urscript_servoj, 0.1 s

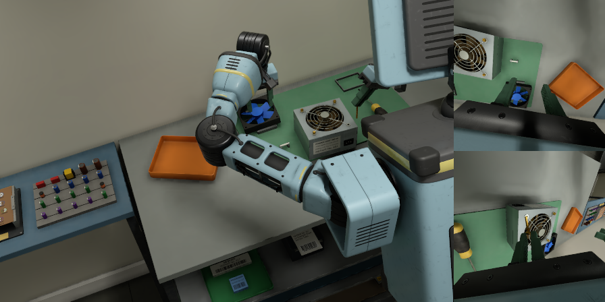R joints 106 29 -85 97 96 -58 49, 516 4 164, 6 58 -81, -29 79 55, 8. L joints 115 45 -81 85 -89 100 -142, 561 295 222, 1 -1 -100, 3 100 -1, 52. Torso joints 441. Base. Camera -572 575 1235, 69 -10 -71, -26 -96 -13
servoj([1.8524, 0.5130, -1.4869, 1.6915, 1.6739, -1.0097, 0.8476]) # right
rq_move(236) # right
servoj([2.0079, 0.7868, -1.4098, 1.4783, -1.5574, 1.7540, -2.4766]) # left
rq_move(135) # left
set_torso([0.441])
set_base([0.000, 0.000, 0.0000])

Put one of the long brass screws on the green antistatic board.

servoj([1.8755, 0.4981, -1.5021, 1.5926, 1.8008, -1.0995, 1.1713]) # right
rq_move(242) # right
servoj([2.0079, 0.7864, -1.4099, 1.4774, -1.5573, 1.7543, -2.4771]) # left
set_base([0.000, 0.000, 0.0003])
